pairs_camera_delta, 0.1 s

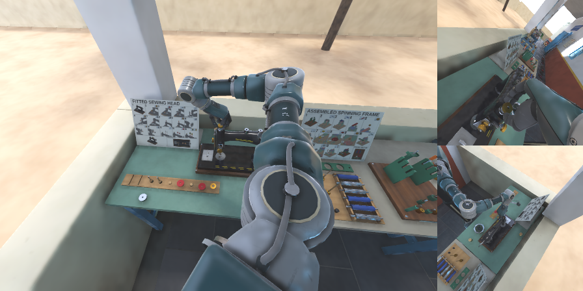R 7 -100 720, 6 64 77, 100 -8 -1, 21, tips 11 29 124, 24 64 126, 6 66 126, -10 43 56, -22 42 51. Base. Head -57 50. Camera 796, 0 -64 -77

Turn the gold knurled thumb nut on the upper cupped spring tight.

position x=+0 y=+0 z=+0 rotation rx=-0.2 ry=-17.7 rz=-21.0 grip=+6 thumb thumb_x=+0 thumb_y=-4 thumb_z=-1 index index_x=-1 index_y=+5 index_z=-1 middle middle_x=+0 middle_y=+5 middle_z=-1 ring ring_x=+0 ring_y=+0 ring_z=+1 little little_x=+1 little_y=+0 little_z=+0 | base forward=+0 left=+0 turn_left=+0.0
